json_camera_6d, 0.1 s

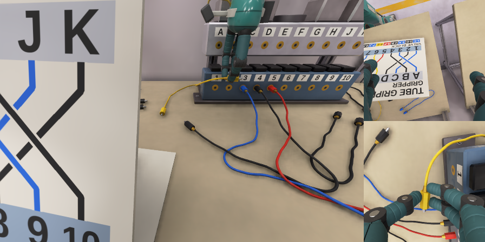R 120 -113 317, 0 80 61, 9 -60 79, 6, tips 0 -12 144, 12 11 146, -12 13 146. L -449 -177 -40, -1 82 57, -95 -18 24, 126, tips 0 75 145, 12 -74 147, -12 -74 147. Base. Head 0 36. Camera 202, 0 -81 -58
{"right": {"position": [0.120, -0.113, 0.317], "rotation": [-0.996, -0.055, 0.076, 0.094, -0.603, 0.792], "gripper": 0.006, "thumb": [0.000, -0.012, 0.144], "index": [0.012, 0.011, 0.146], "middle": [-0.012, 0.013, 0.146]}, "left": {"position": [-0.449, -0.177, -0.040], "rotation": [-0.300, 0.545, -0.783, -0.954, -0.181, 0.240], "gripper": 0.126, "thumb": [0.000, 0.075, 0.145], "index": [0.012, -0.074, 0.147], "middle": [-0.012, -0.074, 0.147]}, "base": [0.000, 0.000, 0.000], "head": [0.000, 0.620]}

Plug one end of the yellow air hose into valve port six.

{"right": {"position": [0.154, -0.111, 0.314], "rotation": [-0.974, 0.132, -0.184, -0.226, -0.597, 0.769], "gripper": 0.000, "thumb": [0.000, 0.004, 0.136], "index": [0.012, -0.003, 0.140], "middle": [-0.012, -0.001, 0.140]}, "left": {"position": [-0.449, -0.177, -0.040], "rotation": [-0.300, 0.544, -0.783, -0.954, -0.182, 0.239], "gripper": 0.126, "thumb": [0.000, 0.075, 0.145], "index": [0.012, -0.074, 0.147], "middle": [-0.012, -0.074, 0.147]}, "base": [0.000, 0.000, 0.000], "head": [0.001, 0.620]}
